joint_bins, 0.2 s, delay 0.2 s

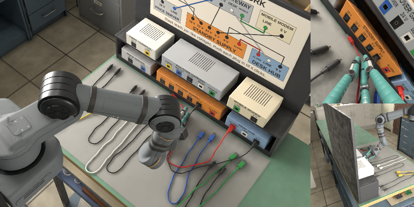R joints 10 38 100 96 95 94 -132, 652 -152 19, 92 20 -33, 33 7 94, 14. Torso joints 909. Base. Camera -137 -605 1257, 48 37 -80, 64 -77 4

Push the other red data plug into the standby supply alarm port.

128 128 128 128 128 128 128 0 128 128 128 128
